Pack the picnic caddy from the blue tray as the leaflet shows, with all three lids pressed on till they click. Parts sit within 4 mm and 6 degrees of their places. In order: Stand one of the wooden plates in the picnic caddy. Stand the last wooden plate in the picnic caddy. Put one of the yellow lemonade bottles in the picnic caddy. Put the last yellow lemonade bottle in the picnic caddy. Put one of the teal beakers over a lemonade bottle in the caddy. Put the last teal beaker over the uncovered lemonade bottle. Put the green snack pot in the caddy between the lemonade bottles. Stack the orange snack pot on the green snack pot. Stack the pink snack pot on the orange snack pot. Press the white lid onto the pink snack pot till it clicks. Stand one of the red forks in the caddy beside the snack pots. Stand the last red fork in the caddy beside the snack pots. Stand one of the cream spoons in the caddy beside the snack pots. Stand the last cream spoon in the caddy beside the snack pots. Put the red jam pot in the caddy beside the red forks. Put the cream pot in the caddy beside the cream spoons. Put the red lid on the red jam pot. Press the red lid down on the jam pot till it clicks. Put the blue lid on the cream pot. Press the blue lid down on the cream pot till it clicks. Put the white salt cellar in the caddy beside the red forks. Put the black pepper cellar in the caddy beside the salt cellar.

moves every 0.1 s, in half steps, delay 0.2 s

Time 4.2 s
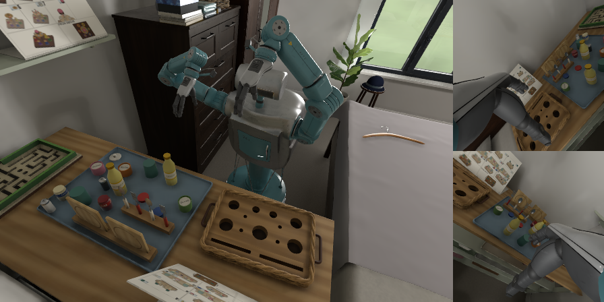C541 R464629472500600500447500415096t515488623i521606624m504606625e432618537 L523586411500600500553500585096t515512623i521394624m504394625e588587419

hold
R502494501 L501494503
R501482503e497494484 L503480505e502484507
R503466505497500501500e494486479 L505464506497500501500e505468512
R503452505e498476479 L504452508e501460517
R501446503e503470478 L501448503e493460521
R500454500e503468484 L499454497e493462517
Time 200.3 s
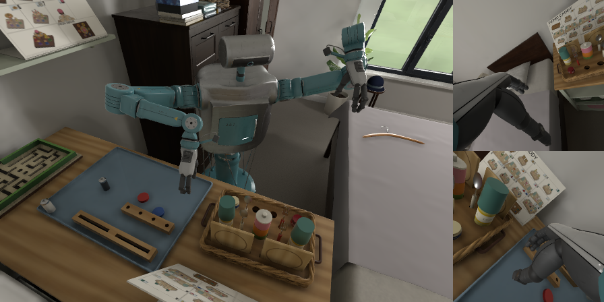C541 R473659387500600500486500401059t515510625i521583626m504584626e405602437 L618594438500600500477500597096t515512623i521394624m504394625e650595499

R439526508499462502500
R437526507499462502500
R435528507500462500500
R434528509500462500500
R432528508500462500500
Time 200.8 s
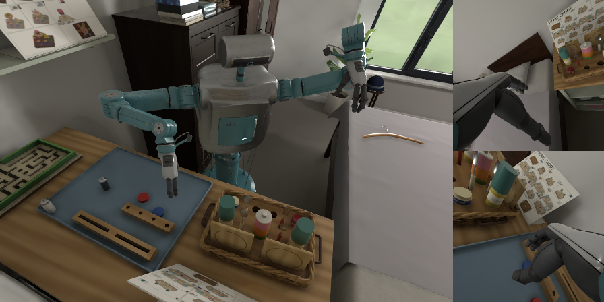C541 R457666389500600500521500402059t515510625i521583626m504584626e391621458 L618594438500600500477500597096t515512623i521394624m504394625e650595499

R428530509499460502500
R424534509499462502500
R419534510499462502500
R424532509499466502500
R437528507499474502500
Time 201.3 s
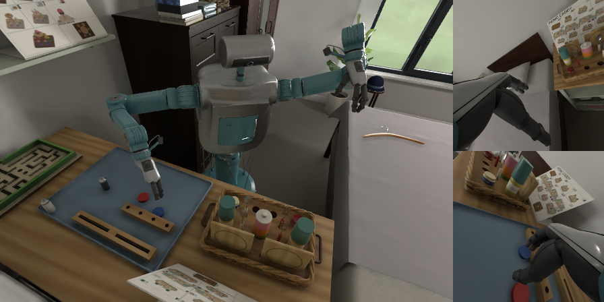C541 R437674391501600500554500416059t515510625i521583626m504584626e388631475 L618594438500600500476500597096t515512623i521394624m504394625e650595499

R459518504499484502500
R482508503
R496502501502498501500
hold
hold
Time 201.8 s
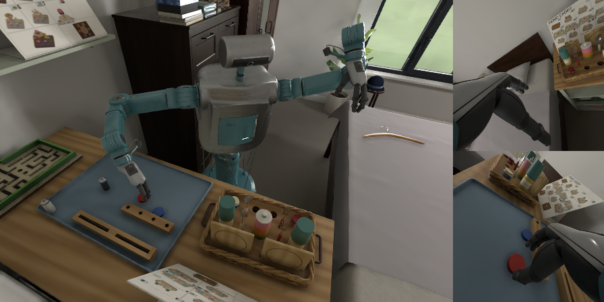C541 R426679393500600499567499426059t515510625i521583626m504584626e388633477 L618594438500600500476500597096t515512623i521394624m504394625e650595499

R499518502t500505500i500497500m500495500
R499534504
R497538501i500496500m500495500
R500530500t500504500i500495500m500495500
R500518500t500504500i500494500m500495500
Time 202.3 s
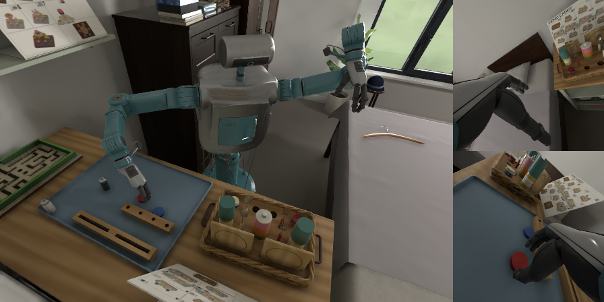C541 R425684393500600500567500426052t515514625i521581626m504580626e388632477 L618594438500600500476500597096t515512623i521394624m504394625e650595499

Rt500504500i500494500m500495500
Rt500504500i500493500m500494500
Rt500504500i500493500m500494500
Rt500500499i500492499m500500499
Rt501516497i500489497m500495498
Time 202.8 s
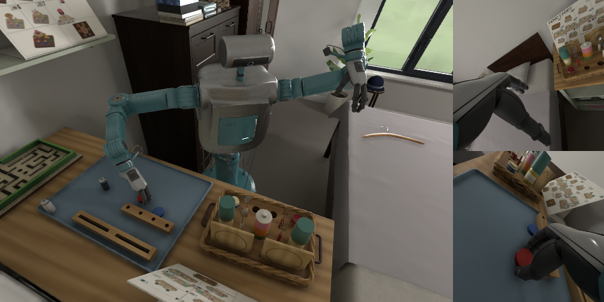C541 R425687393500600500567500426041t515517625i521573626m504573626e388632477 L618594438500600500476500597096t515512623i521394624m504394625e650595499

Rt502532491i499481494m500491497
Rt504538488i499478493m501488497
R502490501t503531491i499482494m501491497e501508503
R502472501t503530492m501490497
R515452500
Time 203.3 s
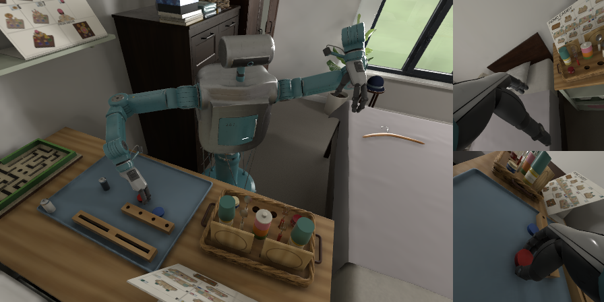C541 R425687393500600500567500426037t515519624i521570626m504572625e388633478 L618594438500600500476500597096t515512623i521394624m504394625e650595499

R536438499
R561434498
R584440499
R599450500t504532490i499480494
R605460500t504536488i499478493m500488496
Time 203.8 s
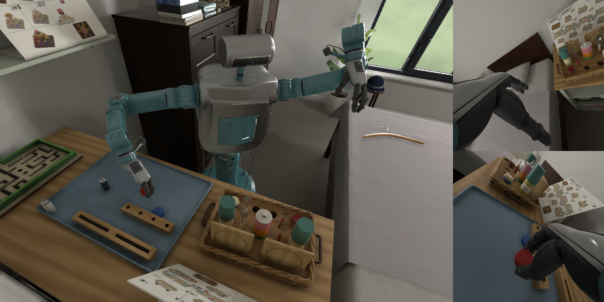C541 R435673393500600500567500426037t515519624i522570625m504572625e388629473 L618594438500600500476500597096t515512623i521394624m504394625e650595499

R608466498t505539486i499475492m500487495
R608468496t505541485i498474491m501486495
R607466494m501486495
R607468492e537440415 Le500502500
R608468490
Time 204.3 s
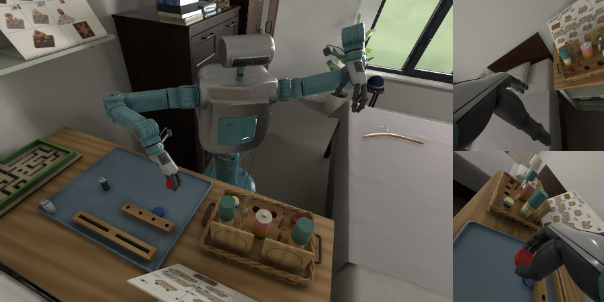C541 R463662393500600500567500426036t515520624i522570625m504572625e392617454 L618594438500600500476500597096t515512623i521394624m504394625e650595499

R606466490
R607466488
R605468485e578442426
R606468483e586440435
R607466479
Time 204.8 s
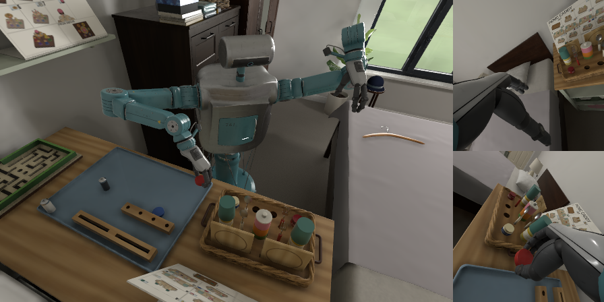C541 R492653390500600500567501426036t515520624i521570625m504571625e410600432 L617594438500600500476500597096t515512623i521394624m504394625e650595499

R606468477
R605468474
R603468474
R601468471e599472473
R603466467
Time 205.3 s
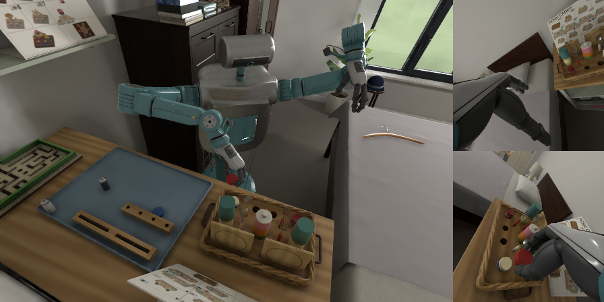C541 R521644384500600501567501426036t515520624i521570625m504571625e436590418 L618594438500600500476500597096t515512623i521394624m504394625e650595499

R601466465
R600468462
R601470461
R601476461e613508500
R602486457
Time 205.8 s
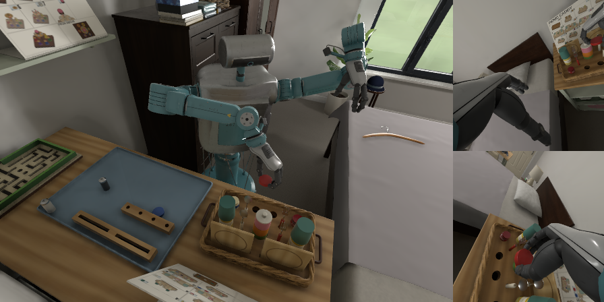C541 R548636376500600501567501426036t515520624i521570625m504571625e465588414 L617594438500600500476500597096t515512623i521394624m504394625e650595499

R597508457
R587542463e612564510
R563572472e577580503
R535596482e536582493
R514606490
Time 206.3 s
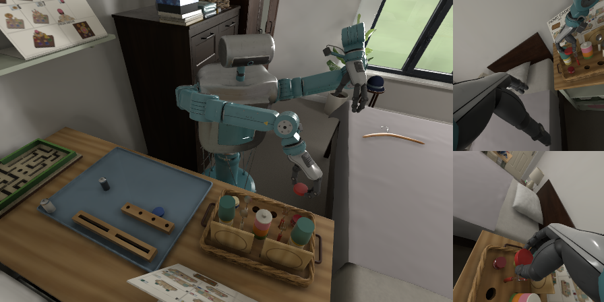C541 R574639366500600501567501426036t515520624i521570625m504571625e495601417 L618594438500600501476499597096t515512623i521394624m504394625e650595499

R504606495
R501592498e491558489
R498572499
R498544499
R498518499
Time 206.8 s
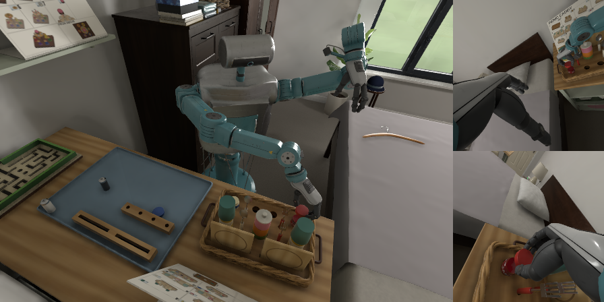C541 R577665365500600500567500426036t515520624i521570625m504571625e495617414 L618594438500600500476500597096t515512623i521394624m504394625e650595499

R500504500
hold
hold
R496502501488500490500e465508485
R491506503477500480500
